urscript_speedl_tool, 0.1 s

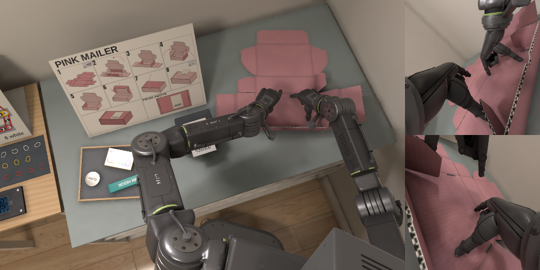R 345 1078 439, 0 100 1, -50 0 87, 62, tips 13 -12 103, 13 90 103, 5 37 62, -8 34 56, -18 33 50. L 235 1024 431, 20 94 28, -57 34 -75, 61, tips 12 11 103, 13 -89 104, 5 -37 62, -8 -33 56, -18 -33 50. Base. Camera 1888, 0 95 30, 100 0 0

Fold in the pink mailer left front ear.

speedl(in_tool([0.000, 0.000, 0.000, 0.00, 0.00, 0.00]), a=5) # right
rq_move(106) # right
set_thumb([0.001, 0.012, -0.001]) # right
set_index([0.000, 0.000, 0.000]) # right
set_middle([0.000, 0.000, 0.000]) # right
set_ring([0.000, 0.000, 0.000]) # right
set_little([0.000, 0.000, 0.000]) # right
speedl(in_tool([0.094, 0.017, 0.010, 0.00, -0.06, -0.14]), a=5) # left
rq_move(69) # left
set_thumb([0.000, 0.000, 0.000]) # left
set_index([0.000, 0.000, 0.000]) # left
set_middle([0.000, 0.000, 0.000]) # left
set_ring([0.000, 0.000, 0.000]) # left
set_little([0.000, 0.000, 0.000]) # left
set_base([0.000, 0.000, 0.00])
